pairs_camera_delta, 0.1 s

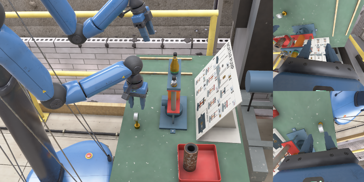R 4 61 1239, 8 73 68, -97 -12 23, 40. L 58 -258 1302, 36 74 56, 41 -67 62, 50. Base. Camera 1048, -8 -72 -68

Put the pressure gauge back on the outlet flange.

R: position x=-8 y=+21 z=+20 rotation rx=-0.4 ry=-4.2 rz=-3.9 | L: position x=+0 y=+0 z=+0 rotation rx=+0.0 ry=+0.0 rz=+0.0 | base forward=+0 left=+0 turn_left=+0.0
